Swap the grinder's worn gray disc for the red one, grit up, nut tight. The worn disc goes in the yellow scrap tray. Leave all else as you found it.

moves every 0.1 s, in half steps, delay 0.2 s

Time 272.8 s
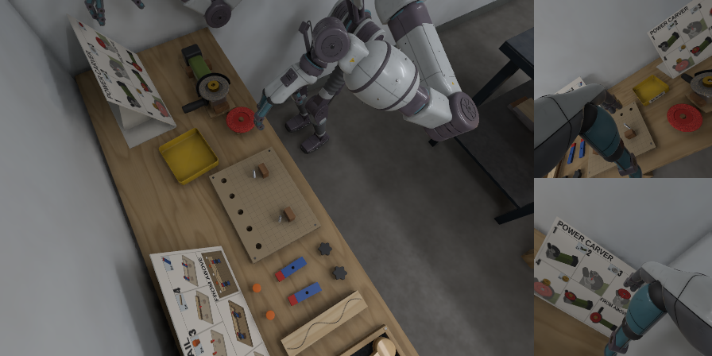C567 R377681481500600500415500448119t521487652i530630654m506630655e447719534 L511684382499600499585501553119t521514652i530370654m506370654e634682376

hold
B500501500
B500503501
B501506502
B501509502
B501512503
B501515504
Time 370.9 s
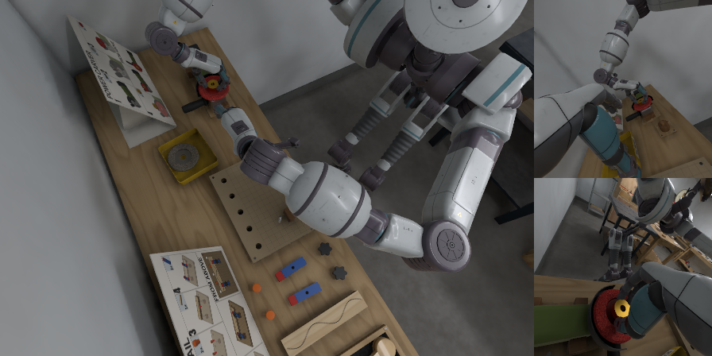C567 R452722438501600500599499486032t519529653i534582655m508581654e493612499 L479689366482593531552536422119t521514651i530370653m506370654e598676282

R501500504498620499500t502509499i499495499m500496499
R501500504498614499500t499500500i500499500m499500500
R500498506498578499500t500499500i500501500m500501500
R500498506498530501500t501501500i500499500m500499500
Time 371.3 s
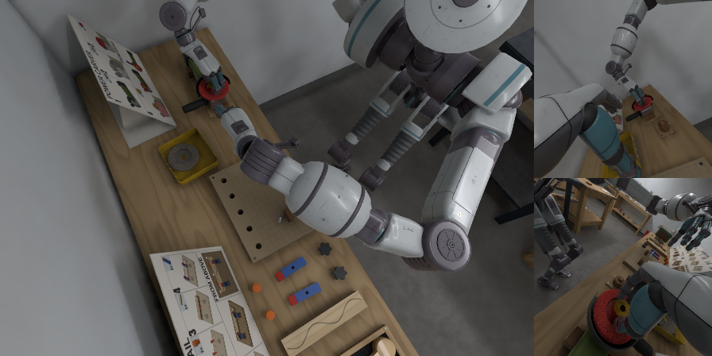C567 R452722438501600499556498417033t519528653i534582655m508581655e504608514 L479689366482593531552536422119t521514651i530370653m506370654e598676282

R499500502498466501500t501500500i500499499m501498499
R498502501500414500500t500498500i500501500m500499499e446540471
R496502501500388500500t500494500i500506500m500504499
R496500501501382498500t501492500i499511500m501509499
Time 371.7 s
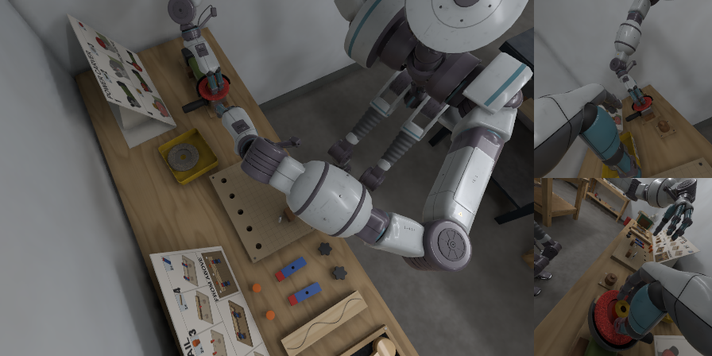C567 R453721438501600498551498414036t519527653i534583655m508584655e509605518 L480689366482593531552536422119t521514651i530370653m506370654e598676282

R500500500502380499500t502496500i499511499m502510499e439522419
R500500500502380501500t502500501i500505500m501506500
R501500498502382501500t502502500i501500500m500501500
R501500498502382501500i500498500
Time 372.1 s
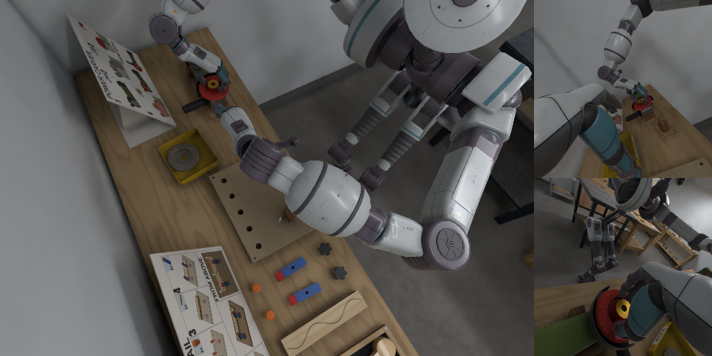C567 R452721439502600499598498480053t520521653i533594654m509593654e496613507 L479689366482593531552536422119t521514651i530370653m506370654e598675282

R501500498504380501500i500498500
R501498498504380501500e500472446
R501498498502382501500
R502498499502382501500
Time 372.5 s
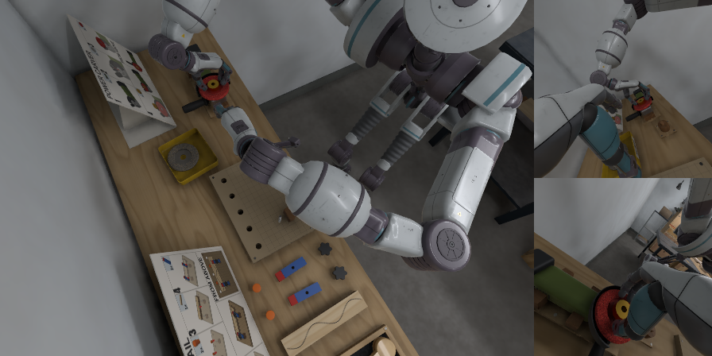C567 R452722439502600500581498559050t521523653i534593655m509593654e491612494 L479689366482593531552536422119t521514651i530370653m506370654e598675282

R502500499501382502500
R501500498501380502500
R500500500499380502500
R502500501499380502500e539492577
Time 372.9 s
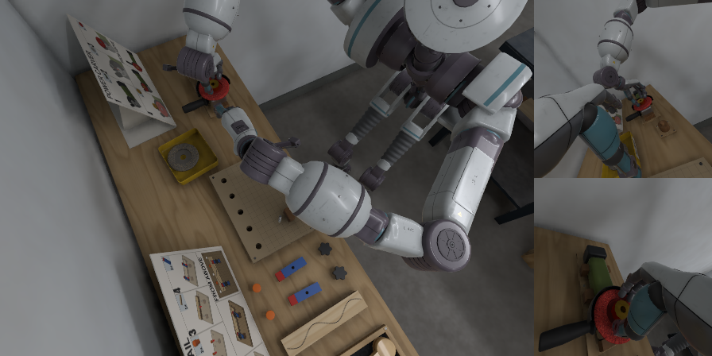C567 R452721439501600502511498599049t521523653i534592655m509593654e493608492 L479689366482593531552536422119t521514651i530370653m506370654e598675282

R502500501499384502500
R502500499499386502500e554498598
R502500499498390501500e569486591
R502500499498392501500e574492595
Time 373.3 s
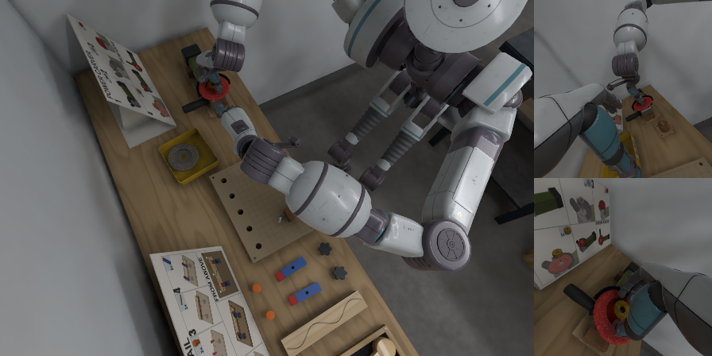C567 R452721439500600503434498575049t521523653i534592655m509593654e500606506 L479689366482593531552536422119t521514651i530370653m506370654e598676282

R502500501498394501500t500502500i500496500m500497500
R502502501498394501500t500504500i500495500m500496500e573514597
R501502502496408501500i500495500m500496500
R502502501498446501500t500504500i500495500m500496500
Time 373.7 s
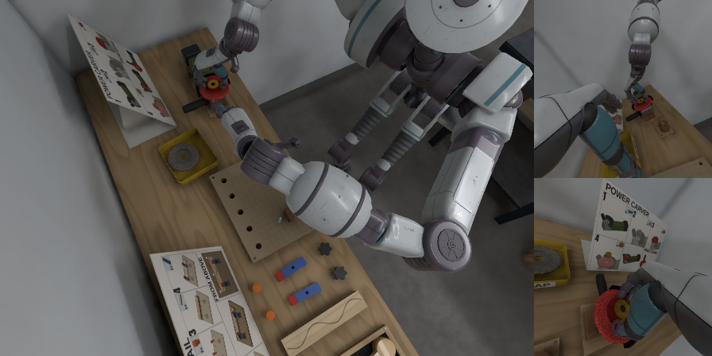C567 R452721438499600502402498518049t521523653i534592655m509593654e513606525 L479689366482593531552536422119t521514651i530370653m506370654e598676282

Rt499503500i500495500m500496500
Rt499503500i500495500m500496500
R498502499498500499500t500499500i500499500m500496500
R499502502m500496500
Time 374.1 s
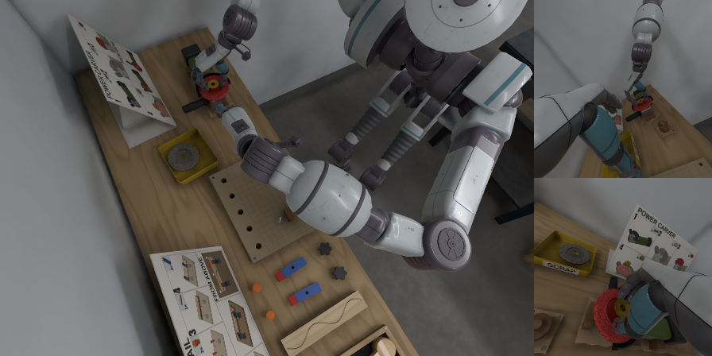C567 R452721439497600500403498476038t521527653i534585655m509587654e521606533 L479689366482593531552536422119t521514651i530370653m506370654e598675282

Rm500496500
Rm500496500
Rt500505499i499496499m500499499
R500502500500510500500t501516497i499491498m500494498
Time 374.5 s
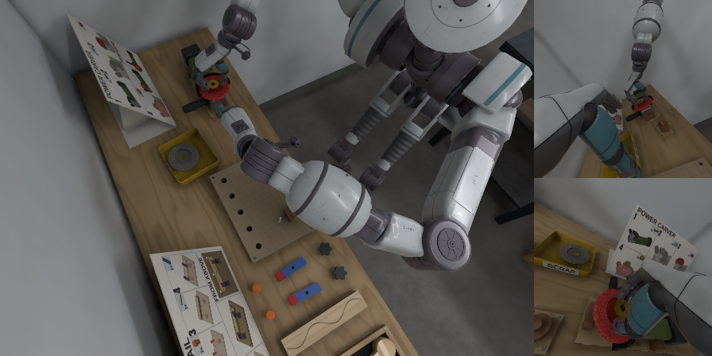C567 R452722439498600500403498476037t521527653i534585655m509583654e522606534 L479689366482593531552536422119t521514651i530370653m506370654e598675282

R500502500500546500500t502527494i498486497m500490496e470508480
R500500500500584500500t503529493i498485496m500488495
R501500498502602501500t503528492i498484495m499487495e428500422
R499500498502604501500t504528492i498483495m499486495
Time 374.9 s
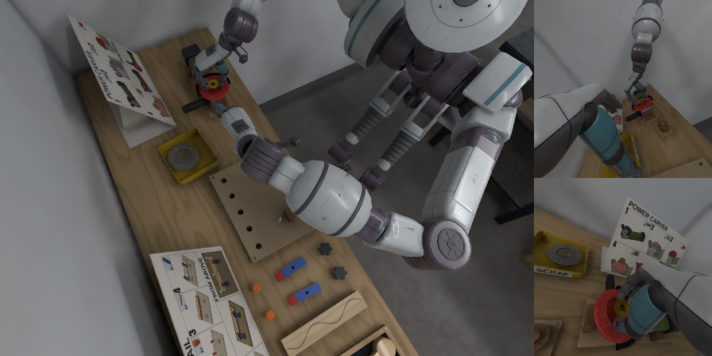C567 R452722439498600499401498488033t521529653i534583655m509582654e520607532 L479689366482593531552536422119t521514651i530370653m506370654e598675282

R498500499502606501500e432478384
R498500499502610501500
R498500499504614499500
R498500499502616499500
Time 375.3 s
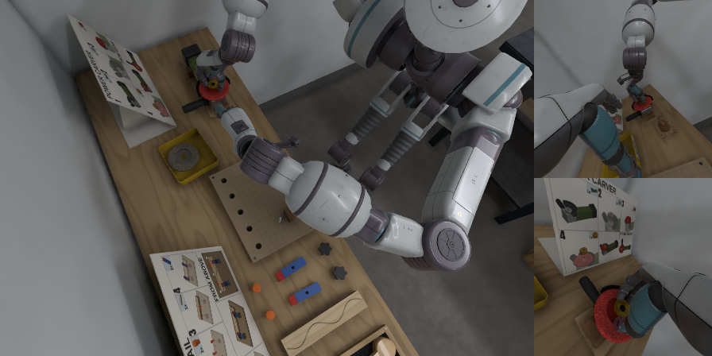C567 R452722439498600500424499565031t520530653i535582654m508581654e506606516 L479689366482593531552536422119t521514651i530370653m506370654e598675282

R498500499502618499500e463500409
R498500501502620499500
R498500501502620499500t507530492i497486496m500488495
R496500501502620499500
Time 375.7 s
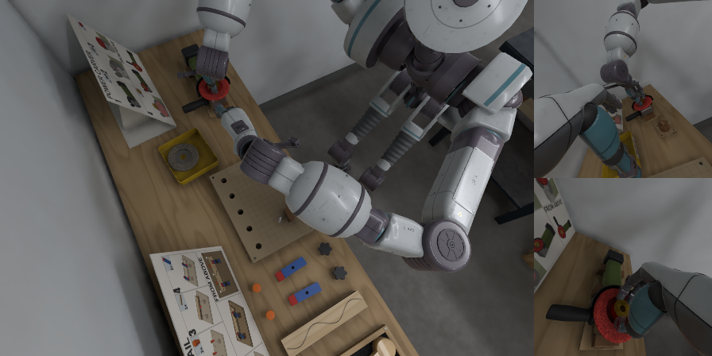C567 R453722438499600501495499600031t519529653i535581654m508581654e497605496 L479689366482593531552536422119t521514651i530370653m506370654e598675282

R498500501501618498500
R497500503501618498500
R497500503501620498500
R497500503501620498500e504516545
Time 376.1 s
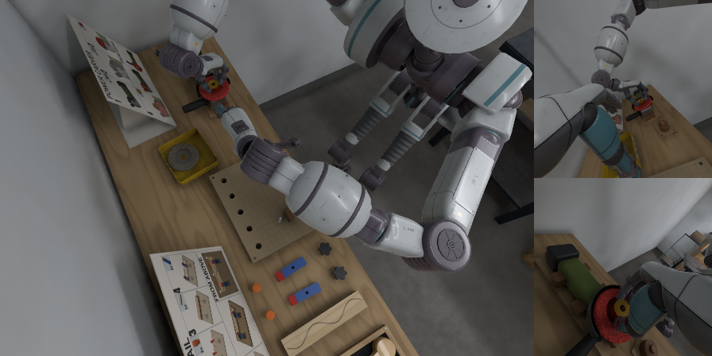C567 R453722438500600501563499577032t519530653i534582655m509581654e492609489 L479689366482593531552536422119t521514651i530370653m506370654e598675282

R496500505499620498500t509529492m499487495
R496500505499620498500
R498502506499620498500
R499502504498620499500e553484581
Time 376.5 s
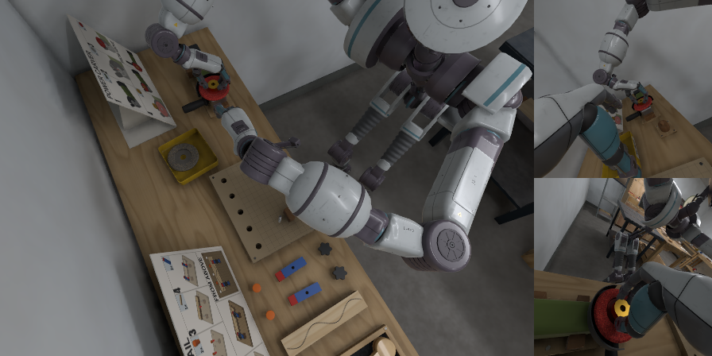C567 R452722438501600500600499494031t518530653i534582655m508581654e493612498 L479689366482593531552536422119t521514651i530370653m506370654e598675282

R499502504498620499500t505515497i499492498m500493498
R501502504498620499500t499500500i500499500m501500500
R501500504496594499500t500499500i500501500m500501500
R501498504496550499500
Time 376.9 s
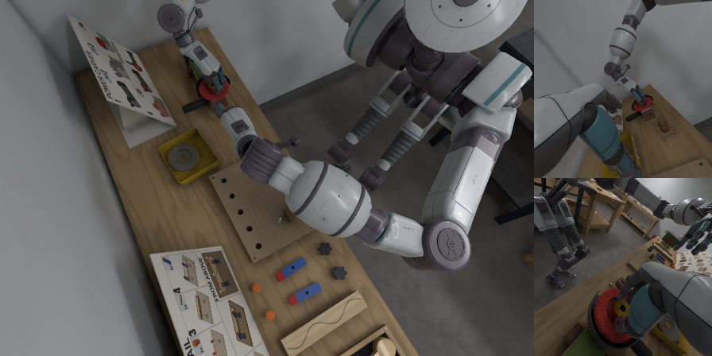C567 R452722438501600500563499422032t518530653i535582655m508582654e502608512 L479689366482593531552536422119t521514651i530370653m506370654e598675282

R497498503498492499500
R496500501498434501500
R496502499498396501500t501497500i500504500m500501499e434548459
R496502501500384500500t501494500i500508500m500507499
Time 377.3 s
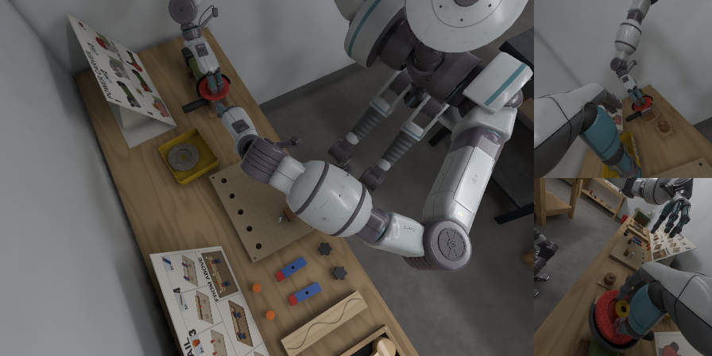C567 R453721439501600498545498411036t518528653i535584655m508585655e509604518 L479689366482593531552536422119t521514651i530370653m506370654e598675282

R498500499502382499500t502492500i499510499m501510499
R500498500502380501500t502494500i499506500m501508500
R501500498502380501500t502498500m501503500e461498415
R499500498502382501500t501502500
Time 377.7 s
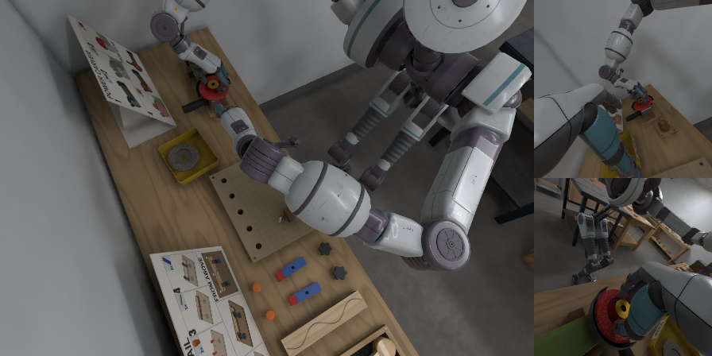C567 R452721439502600498596498471050t520522653i534592654m508592654e497613508 L479689366482593531552536422119t521514651i530370653m506370654e598675282

R501500496504382501500i500499500m500499500
R501500498504382501500
R501498498502380501500
R501498498502380501500
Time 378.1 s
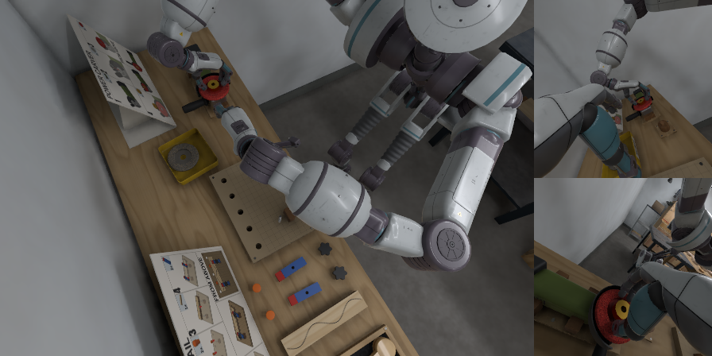C567 R452722439502600500585498552050t522523653i534593655m509593654e491612494 L479689366482593531552536422119t521514651i530370653m506370654e598675282

R501498498501380502500
R501498498501382502500e527472522
R502500499499382502500
R502500499499380502500
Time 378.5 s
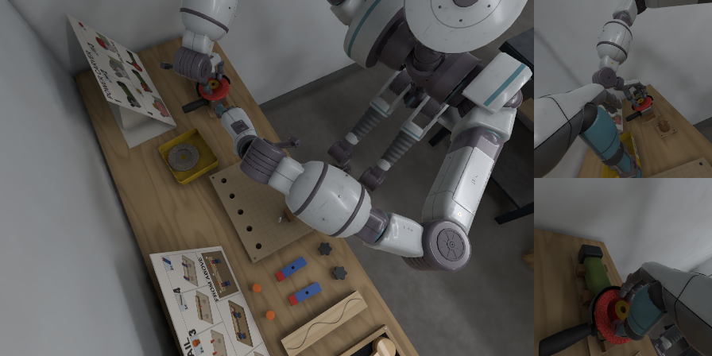C567 R452722439502600502528498596050t522523653i534593655m509593654e493608491 L479689366482593531552536422119t521514651i530370653m506370654e598675282

R502500501499382502500
R502500501499384502500e548510606
R502502499498388501500e563494598
R502502499498392501500e573484588
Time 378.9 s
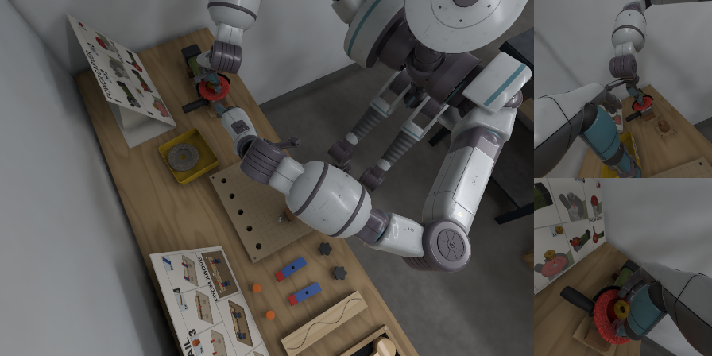C567 R452721439500600503440498580050t522523653i534593655m509593654e499606504 L479689366482593531552536422119t521514651i530370653m506370654e598676282

R502502501498394501500t499501500i500497500m500499500e576494593
R502504501498392501500t499504500i500494500m500496500
R502504501496396501500e571506581
R501504502498430501500t499504500i500494500m500496500
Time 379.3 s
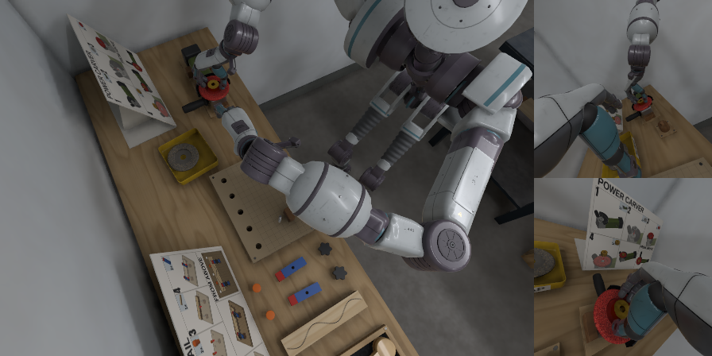C567 R452722438499600502401498517048t522524653i534591655m509593654e512605522 L479689366482593531552536422119t521514651i530370653m506370654e598676282

R501504502498470501500t499504500i500494499m500496500
R501504498i500494500m500496500
Rt499504500i500499500m500496501
Rt500505500m500496500
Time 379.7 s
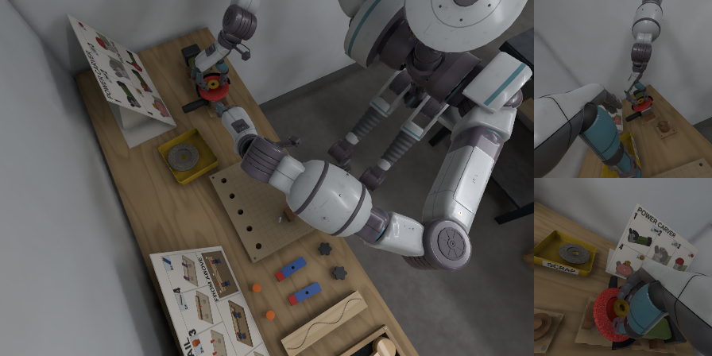C567 R452722439498600500403498476040t522527653i534585655m509588654e521605532 L479689366482593531552536422119t521514651i530370653m506370654e598676282

Rt500501500m500496500
R499504502499506502500m500495500
R500504500500544500500t501512497i499493498m500495498
R501504498500584500500t502526493i498486496m500490496e440512455
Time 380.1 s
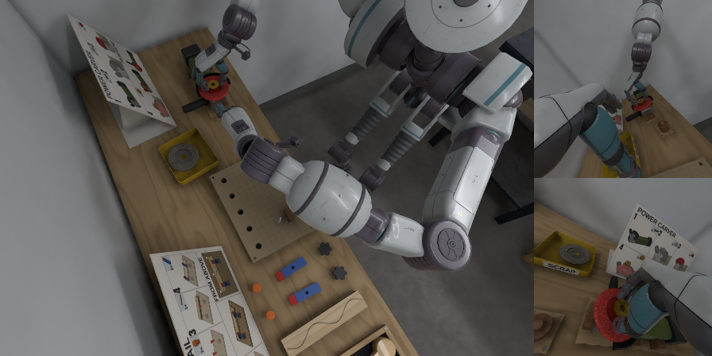C567 R452722439498600500403498476036t521528653i534585655m509584655e522605533 L479689366482593531552536422119t521514651i530370653m506370654e598676282

R501504498500604500500t504538488i498480494m499486493
R501502498502606501500t505536489m499486494e428488400
R498502499502610501500
R498502499504614501500e438478371
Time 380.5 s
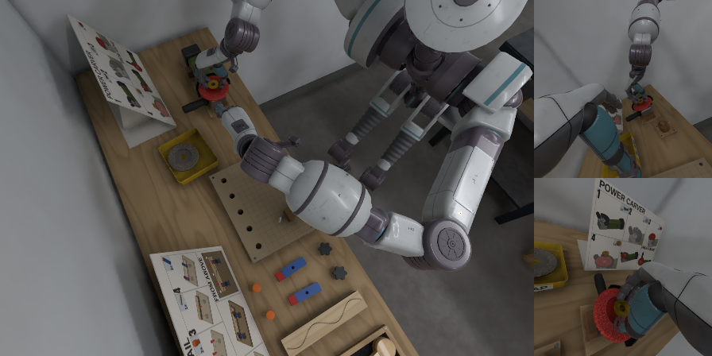C567 R452722439498600500403498523032t519530653i534583654m509581654e513607526 L479689366482593531552536422119t521514651i530370653m506370654e598675282

R498502499504618501500t508536488m499486494
R498502499502620499500
R498500501502620499500
R498500501502620499500e466508427
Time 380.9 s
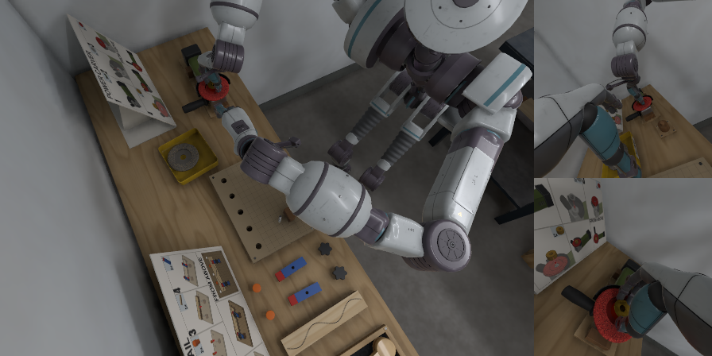C567 R453722438499600501457499590031t518530653i535582654m508581654e501604503 L479689366482593531552536422119t521514651i530370653m506370654e598675282

R498500501502620499500t510536488i496483495
R498500501502620499500
R497500503502620499500
R497502503501620498500
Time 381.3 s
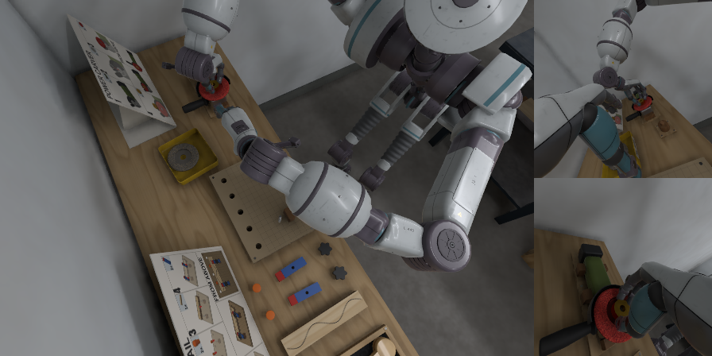C567 R453722438500600501538499592031t518531653i534582654m508581654e494606490 L479689366482593531552536422119t521514651i530370653m506370654e598675282

R497502503501620498500
R496502505501620498500
R498502506499620498500e514512562
R498502506499620498500
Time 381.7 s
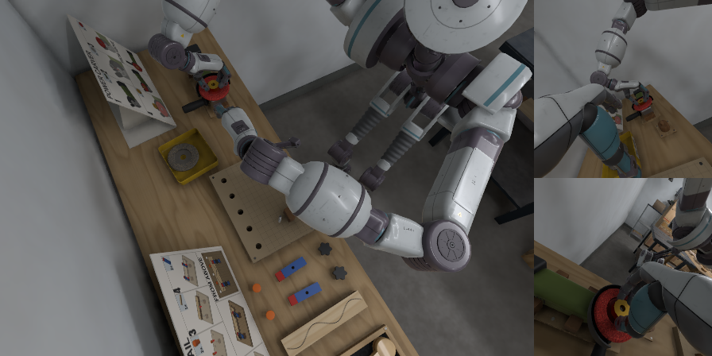C567 R452722438501600501594499534031t518531653i534583655m508581654e491611492 L479689366482593531552536422119t521514651i530370653m506370654e598676282

R499502504499620498500t511535488i497481494
R501502504499620498500t511533490i498482494m500486494
R501502504496620499500t505517497i499491498m500493498
R501502504496620499500t499500500i500499500m500500501e575456560
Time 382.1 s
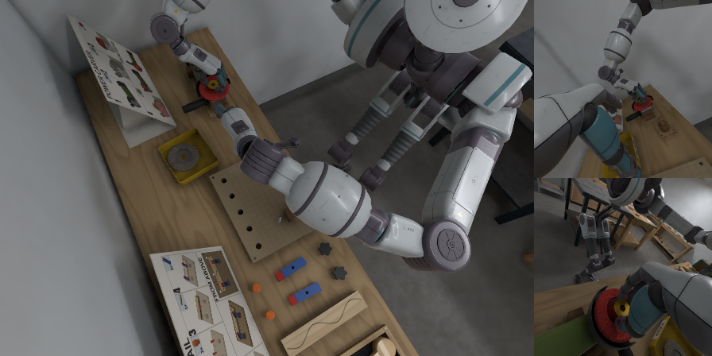C567 R452722438501600500588499453031t518531653i534583655m508582654e496611505 L479689366482593531552536422119t521514651i530370653m506370654e598676282

R501500504496594499500t500499500i499501500m500501500
R501498504498548499500t501501500i499499500m500499499
R498498501498486499500t502501500i499499500m500498499
R496498501498428499500t501501500i500500499m500498499
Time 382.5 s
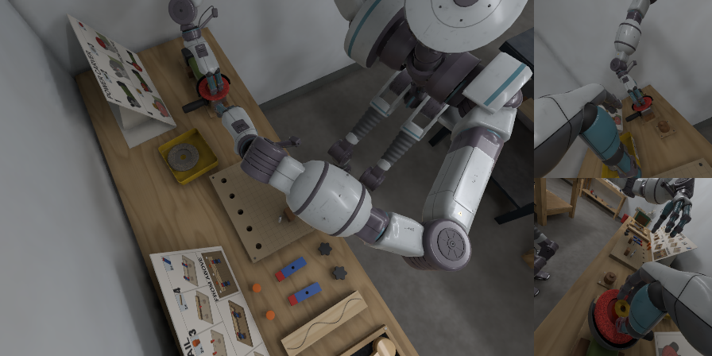C567 R453722439501600499536498407035t516529653i534584655m508584655e509603516 L480689366482593531552536422119t521514651i530370653m506370654e598676282

R496500501498394499500t501497500i500504500m500502499
R498500501500384500500t502494499i500508499m500507499
R500500500502382501500t503492500i500510500m501510500e437526425
R501498498502382501500t503496500i500506500m502509500
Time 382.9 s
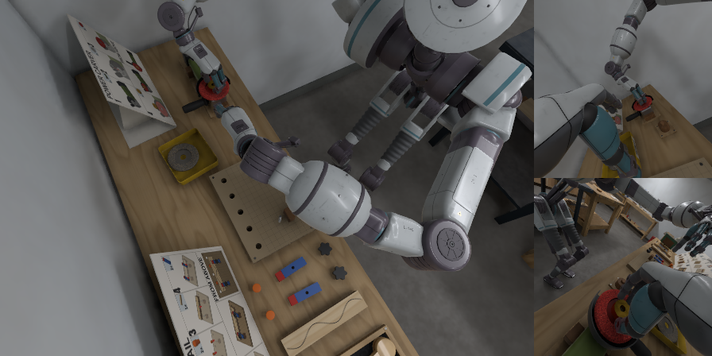C567 R452721439501600497577497437038t518528653i534587655m508586654e503609514 L479689366482593531552536422119t521514651i530370653m506370654e598675282

R501498496502380499500i500501500m501503500
R501500496504382499500t501501500m500499500
R501502498504382501500
R501500498501382502500e500474446
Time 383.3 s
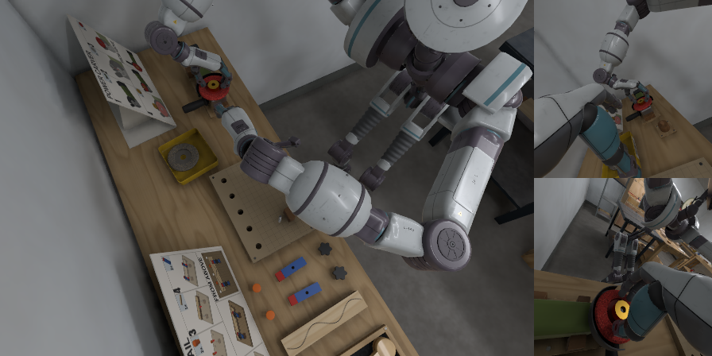C567 R452721439502600499600498505052t521522653i534594655m509595654e493613500 L479689366482593531552536422119t521514651i530370653m506370654e598675282

R501498498501380502500
R502498499501380502500
R503498497501380502500
R501500498501382502500
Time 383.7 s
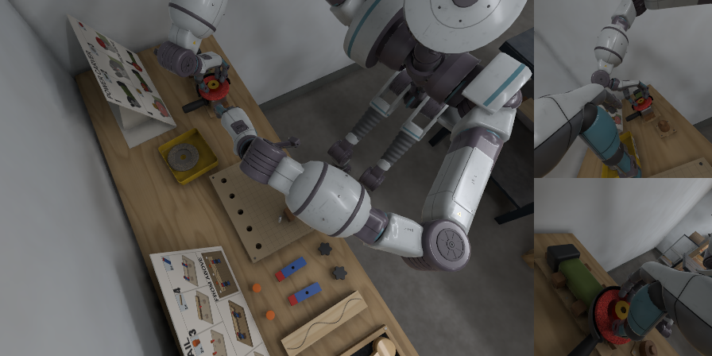C567 R452721439502600501555498584050t521523653i534593654m509593654e492610491 L479689366482593531552536422119t521514651i530370653m506370654e598676282

R501500498501382502500
R502500499499382502500
R502500499499382502500e542498590
R504502501499384502500
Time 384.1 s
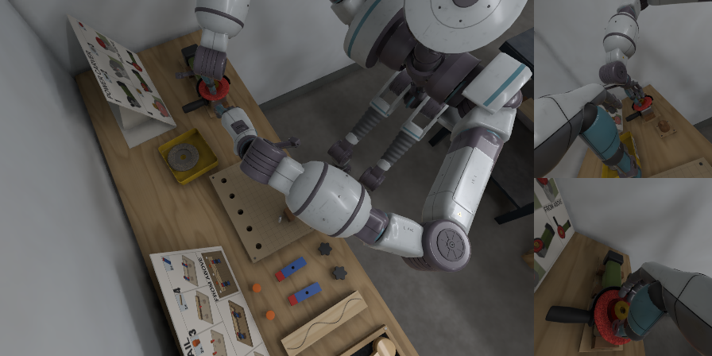C567 R452721439500600502475498597050t522523653i534593654m509593654e496606496 L479689366482593531552536422119t521514651i530370653m506370654e598676282

R502502499498388501500e562494593
R502504499498392501500e571486588
R502502499498394501500t499501500i500498500m501498500e577494591
R504504499498394501500t499504500i500496500m501496500
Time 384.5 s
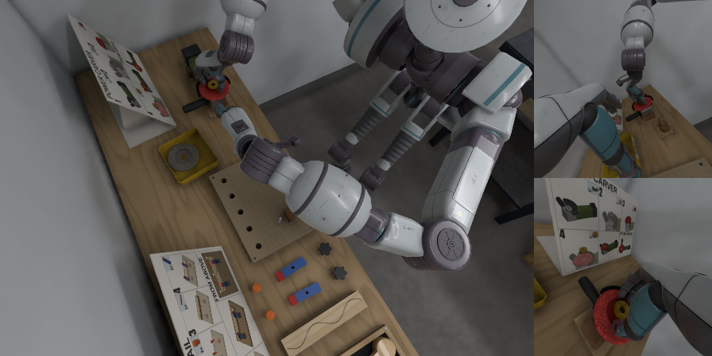C567 R452722439499600502413498549050t522523653i534593654m509593654e505606514 L479689366482593531552536422119t521514651i530370653m506370654e598676282

R503504503498400501500i500496500m500496500e570506579
R501504504498434501500i500496500m500496500
R501504502498472501500t499503500i500496500m500496500
Rt499503500i500496500m500496500
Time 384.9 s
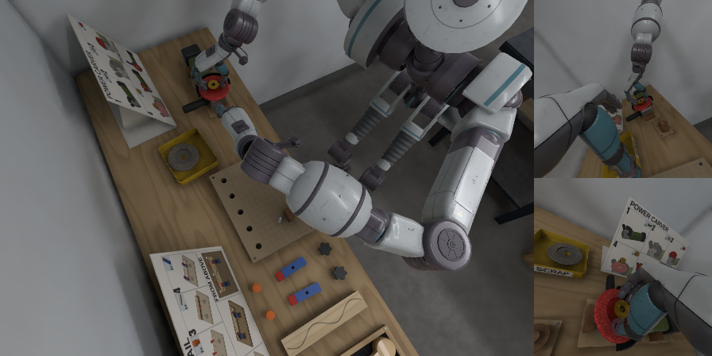C567 R452722439498600501402498481043t522526653i534589654m509589654e519606530 L479689366482593531552536422119t521514651i530370653m506370654e598676282

R501504498i500496500m500496500
Rt500504500i500496500m500496500
Ri500496500m500496500
R500504500498510499500t500500501i500501500m500495500
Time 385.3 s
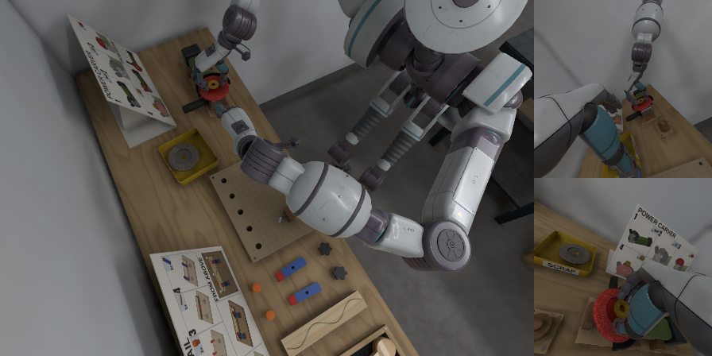C567 R452722439498600500403498476038t521527653i534585654m509584654e522605532 L479689366482593531552536422119t521514651i530370653m506370654e598676282

R500504500498548499500t500508499i499497499m500497499
R501504498500586500500t502522495i499490497m499492496e440510453
R501504498500604500500t505535489i498483495m499487494
R501504496502606501500t506535489i498482495m499486494e426486397
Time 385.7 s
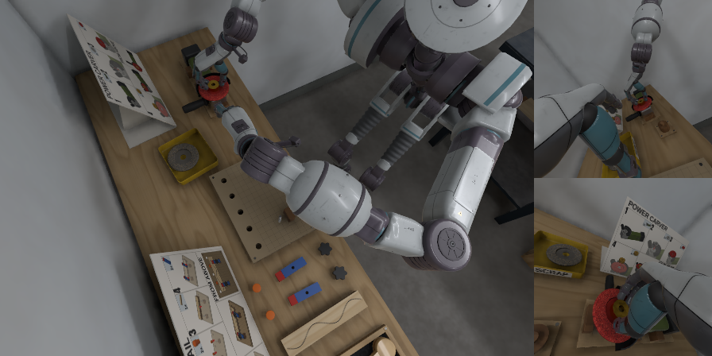C567 R452722439498600500401498489036t520527653i534585655m509581655e520606532 L479689366482593531552536422119t521514651i530370653m506370654e598676282

R501502498502608501500t507536488i497481495m499485494
R499502498504610501500e437478373
R499502498502612501500
R499502498502612499500t508536488
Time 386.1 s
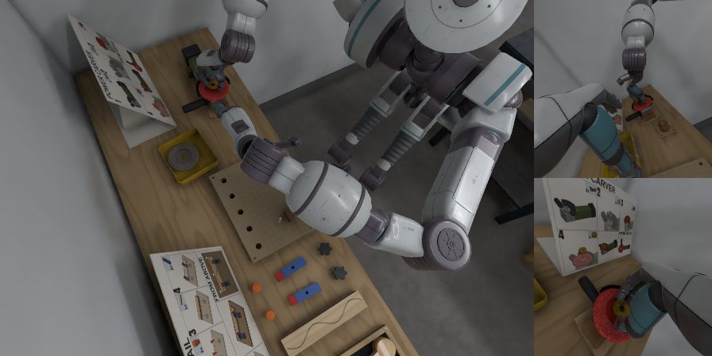C567 R452722439498600500425499566031t518530653i534583654m509580653e506605515 L479689366482593531552536422119t521514651i530370653m506370654e598675282

R498502499502612499500e462500411
R498502499502612499500
R498502501502612499500
R496502501501612498500
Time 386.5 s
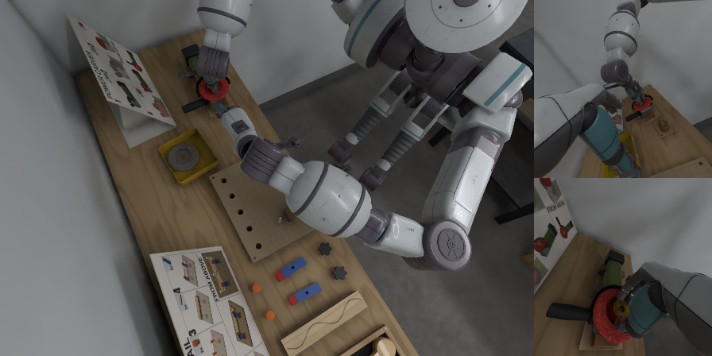C567 R453722439499600501483499599031t518530653i534583655m508580654e497604495 L479689366482593531552536422119t521514651i530370653m506370654e598675282

R495502503501612498500t510536488
R497502503501612498500
R497502503501612498500
R497502503501612498500
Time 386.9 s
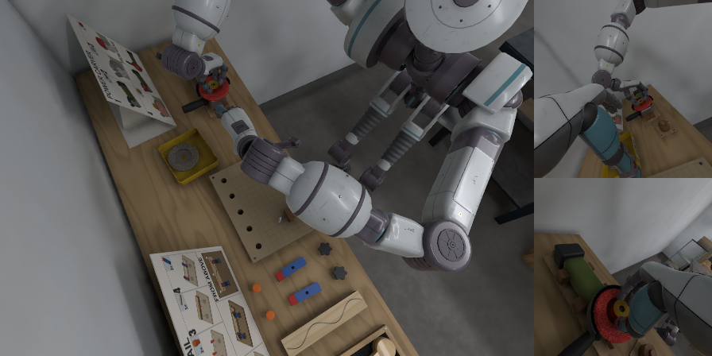C567 R453722438501600501557499582031t517530653i534583655m508581654e492608489 L479689366482593531552536422119t521514651i530370653m506370654e598675282

R496502505501612498500e508514548
R498502506501604498500
R498502506499570498500t512536488
R498502506499530498500
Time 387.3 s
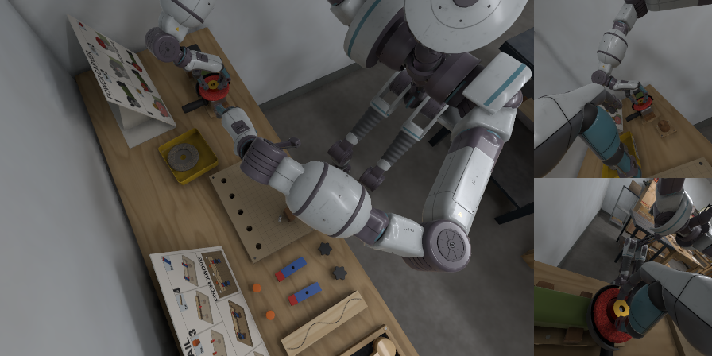C567 R452722438501600501600499509031t517531653i534583655m508581654e492611495 L479689366482593531552536422119t521514651i530370653m506370654e598675282

hold
hold
hold
hold
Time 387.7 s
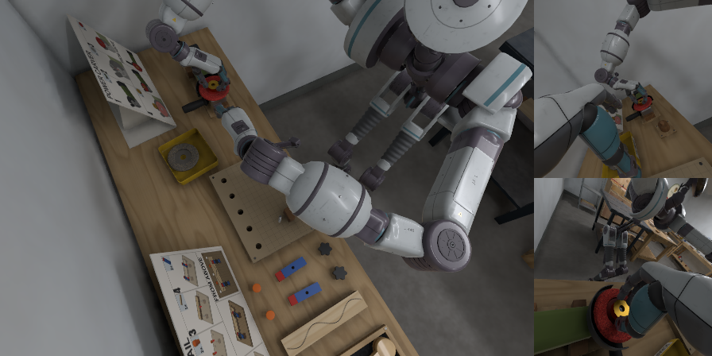C567 R452722438502600500599498488031t518531653i534583655m508581654e493612500 L479689366482593531552536422119t521514651i530370653m506370654e598675282

R498502506501534498500
R498502506501566498500
R500502506500582500500t513535488i497480493
R500502508498578499500e538486552
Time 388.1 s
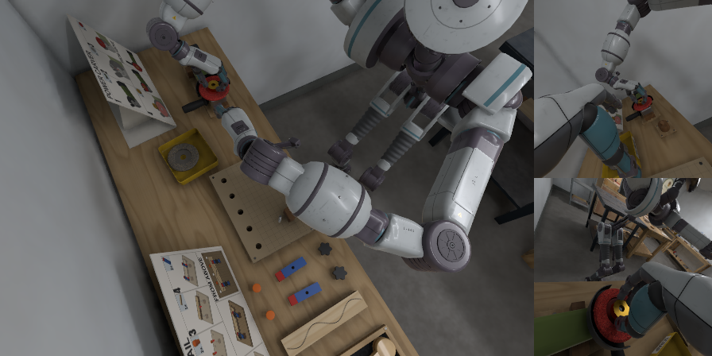C567 R452722438502600500598498482031t518531653i534583655m508581654e494612502 L479689365482593531552536422119t521514651i530370653m506370654e598675282

R500502506499554498500
R500502506
hold
hold
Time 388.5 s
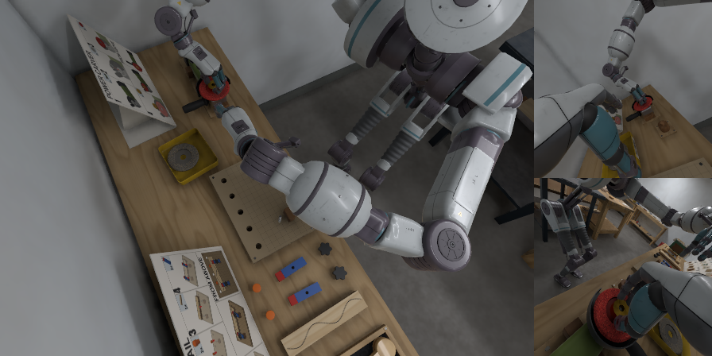C567 R452722438501600499577498436031t521531653i533584655m508581654e500610510 L479689366482593531552536422119t521514651i530370653m506370654e598676282

hold
hold
R502502507498526499500
R502502507498550499500
R502502507499562498500
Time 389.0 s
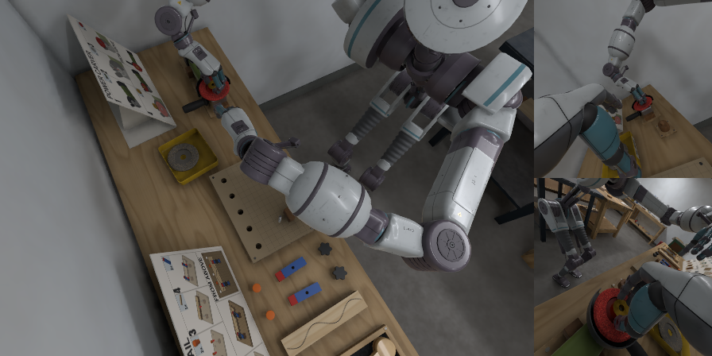C567 R452722438501600499577498436031t521531653i533584655m508581654e501609511 L479689366482593531552536422119t521514651i530370653m506370654e598675282

R503502505499558498500
R503502505499540498500
hold
R503502505498506499500
